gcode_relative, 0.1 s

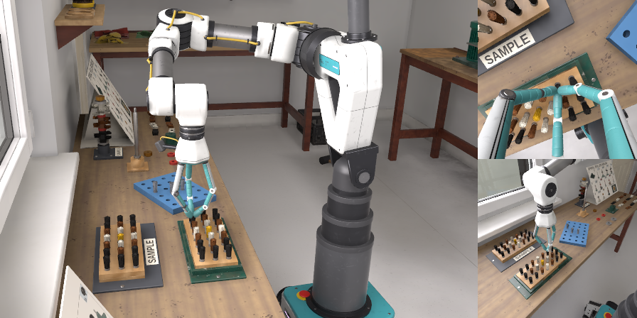R 453 32 69, 0 0 -100, -87 -49 0, 1, tips 0 -6 199, 6 4 198, -5 4 198. Base. Camera 690 1234 700, -26 -89 -37, -96 27 2

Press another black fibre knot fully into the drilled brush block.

G91 G1 X-3.6 Y0.6 Z2.9 A0.0 B0.0 C0.0 S0.3
